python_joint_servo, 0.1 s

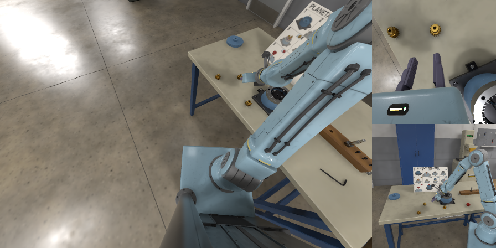R joints 27 20 4 129 95 26 43, 526 -120 943, 65 15 -74, 22 -98 -1, 34. Torso joints 463. Camera 1 188 1429, 43 3 -90, 6 -100 0
arm.servo_j([0.464, 0.341, 0.063, 2.260, 1.650, 0.460, 0.743])
arm.gripper.move(0.034)
torso.move(0.463)

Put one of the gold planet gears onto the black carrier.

arm.servo_j([0.412, 0.384, 0.133, 2.226, 1.704, 0.433, 0.696])
